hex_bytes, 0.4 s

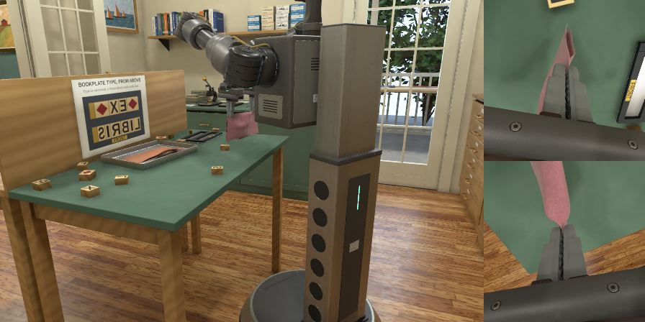R 50 232 1696, -5 100 4, -82 -6 57, 2. L -56 231 1544, -5 100 4, -82 -6 57, 2. Base. Camera 384, 0 28 96, 100 1 0

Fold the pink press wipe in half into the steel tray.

94B81C72170C7C7A68FFF9269E27477237B8A4AFFF800800800
